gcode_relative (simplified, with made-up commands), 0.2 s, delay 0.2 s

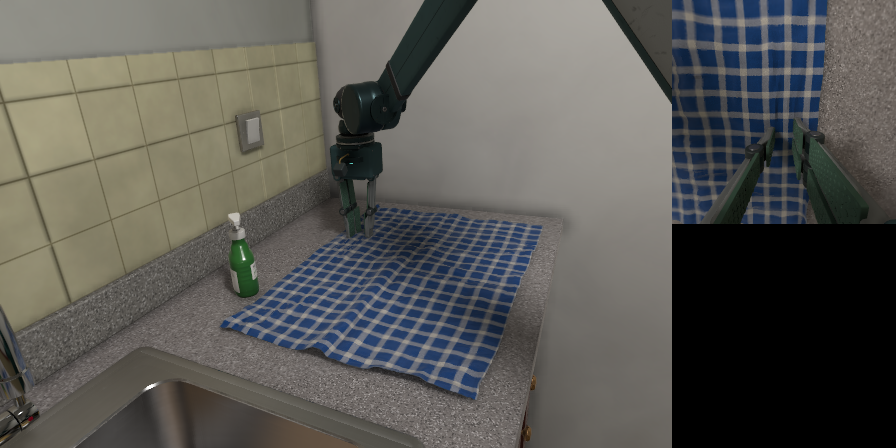R 948 -206 26, 0 0 -100, 90 44 0, 29. Camera 89 419 454, 78 -50 -36, -56 -82 -8

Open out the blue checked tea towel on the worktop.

G91 G1 X1.4 Y-1.6 Z16.0 A0.0 B0.0 C0.0 S34.0
